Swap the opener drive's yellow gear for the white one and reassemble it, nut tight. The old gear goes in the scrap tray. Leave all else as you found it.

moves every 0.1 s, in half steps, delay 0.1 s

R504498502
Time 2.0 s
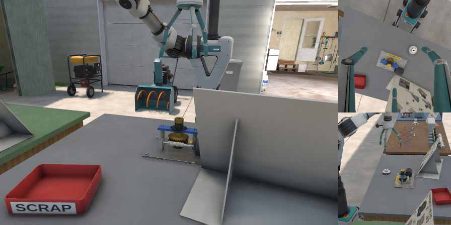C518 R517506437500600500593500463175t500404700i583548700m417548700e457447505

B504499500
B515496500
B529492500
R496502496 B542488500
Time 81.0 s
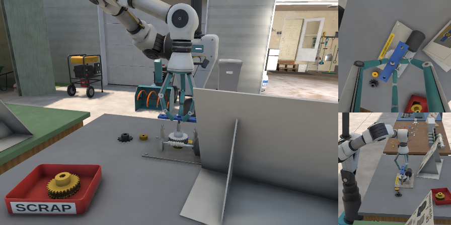C518 R510555409500600500477500403036t500473700i520512699m480512699e439451457

R502536502
R502536502
R502534500
R502530500t500506499i499496500m500496500e502510492
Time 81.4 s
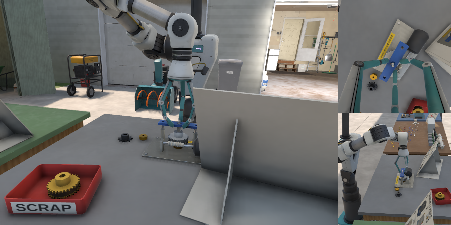C518 R511561409500600500477500403036t500473700i520512699m480512699e439454455

R502520502t500502500i500499500m500499500e502504496
Rt500499500i501500500m499500500e500500500
R502502502t500499500i501501500m499501500
Rt500498500i502501500m498501500
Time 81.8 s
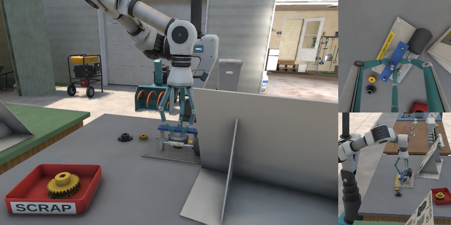C518 R510564409500600500477500403037t500472700i520513699m480513699e439455454

Rt500498500i503501500m497501500
Rt500497500i503501500m497501500
Rt500499500i503501500
Rm498501500
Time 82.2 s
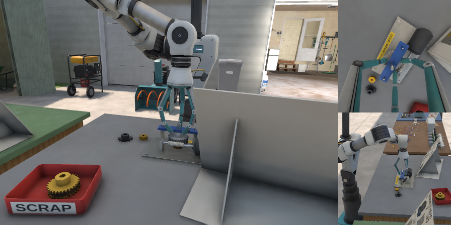C518 R510565410500600500477500403044t500469700i523514699m477515699e440455454

Rt500501499i502501500m498500500
hold
Ri501500500
Rm499500500
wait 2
R504480500
R502460500t500502500i498499500m502499500
R500426502t500503499i496497499m504498499
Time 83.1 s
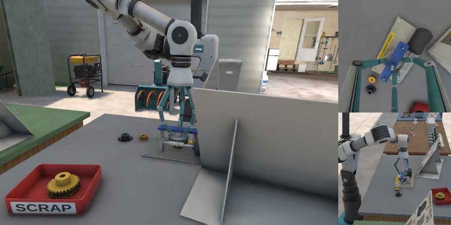C518 R510564410500600500477500403047t500470699i526515699m474515699e440455454

R490408505t500505499i494496499m506497499
R457418518t500501500i499499500m501500500
R420448531t500503500i496498499m504497499e430484564
R389484542t500499501i502502501m498501501e410500575
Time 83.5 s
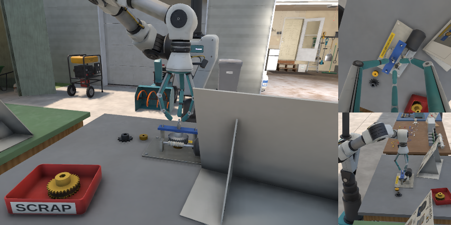C518 R509553410500600500477500403037t500474698i521512699m479512698e437450459

R377508545e403512579
R375526545i503502501e403528577
R377536545e407532579
R379546545500498502500e411540579
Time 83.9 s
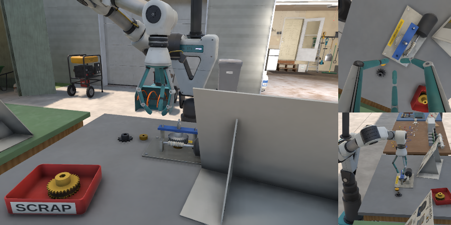C518 R493551415501600500477500403039t500474699i522513699m478513699e422451471

R381552545e417544579
R391560542
R406566537
R434566526
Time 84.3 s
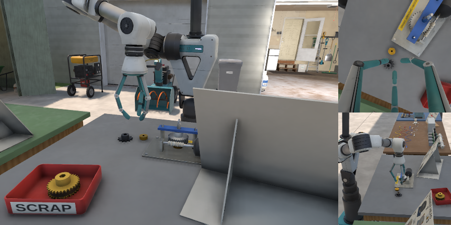C518 R471560423500600500478500402040t500473699i523514700m477513699e409457484

R463558516
R485538509
R496520504
hold
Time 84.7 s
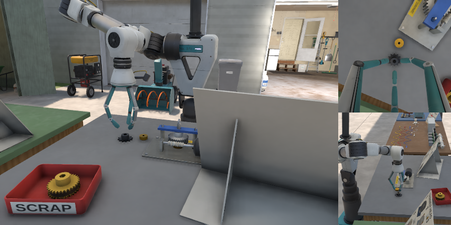C518 R463569426500600500478500402040t500473699i523514700m477513699e403464488

hold
hold
hold
R502516500
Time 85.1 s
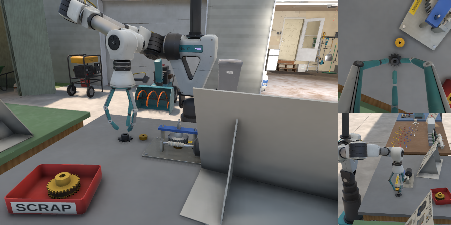C518 R462570426500600500478500402040t500473699i523514700m477513699e403464488

R502534500t500503500i498498500m502499500e499514490
R502548500t500503499i496497499m504498499
R502548498t500505499i493496499m506496499
R502534500t500501500i499500500m501499500
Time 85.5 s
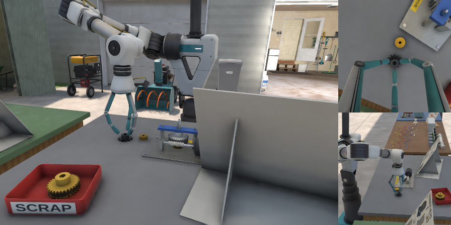C518 R462575426500600500478500402036t500476699i521512699m479512699e403466486

Rt500504500i496498499m504498499
Rt500498501i503501501m498502501
R504500502
hold
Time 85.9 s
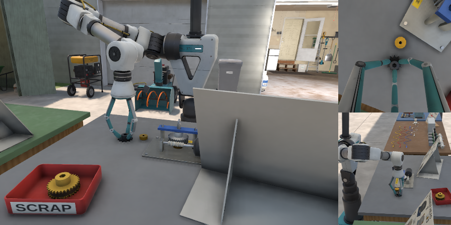C518 R462579426500600500478500402031t500478699i519511699m482511699e403468485

Ri501501500
Rt500503500i497499500m502498500
Rt500505500i495498500m504497500
Rt500505500m504497500
Rt500502499i497498499m503498499
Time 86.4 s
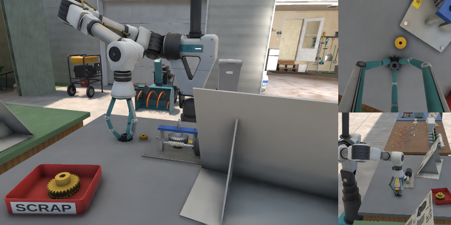C518 R462579426500600500478500402028t500480700i517510700m483510700e403468485

Rt500506498i493495497m507496497
Rt500508497i490494496m510494496
R502496500
R502484500
R504466500
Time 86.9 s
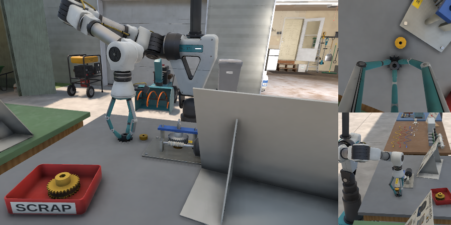C518 R462579426500600500478500402025t500481699i516509699m484509699e403468485

R516442497
R532420494
R557406485e533448486
R579402477e548442469
